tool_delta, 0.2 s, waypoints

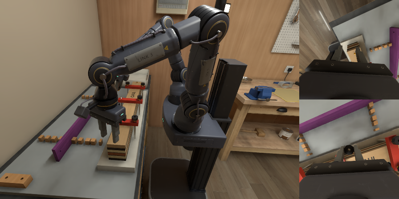R -187 374 842, -30 95 10, 31 0 95, 30. L -119 340 366, 0 100 0, -87 0 49, 42. Base. Camera 590, 2 47 88, 100 -4 0

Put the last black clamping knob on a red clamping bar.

R468465489500499499470 L500500500 B500500500
